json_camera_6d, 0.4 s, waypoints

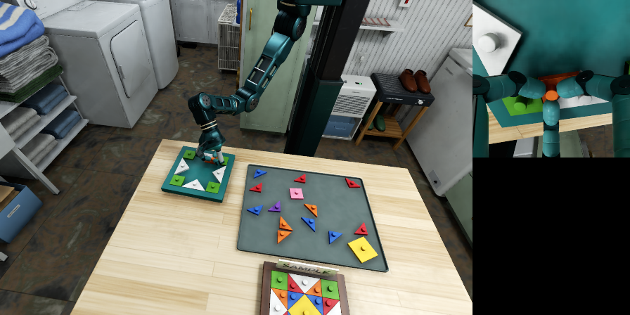R -95 11 954, -4 68 73, -61 -60 53, 15, tips 0 -16 135, 14 8 136, -14 8 136. Base. Camera 732, 4 -69 -73
{"arm": {"position": [-0.095, 0.011, 0.954], "rotation": [-0.795, 0.420, -0.438, -0.605, -0.596, 0.528], "gripper": 0.015, "thumb": [0.000, -0.016, 0.135], "index": [0.014, 0.008, 0.136], "middle": [-0.014, 0.008, 0.136]}, "base": [0.000, 0.000, 0.000]}

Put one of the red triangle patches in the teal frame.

{"arm": {"position": [-0.094, 0.007, 0.950], "rotation": [-0.795, 0.420, -0.439, -0.606, -0.596, 0.528], "gripper": 0.023, "thumb": [0.000, -0.020, 0.136], "index": [0.017, 0.010, 0.136], "middle": [-0.017, 0.010, 0.136]}, "base": [0.000, 0.000, 0.000]}
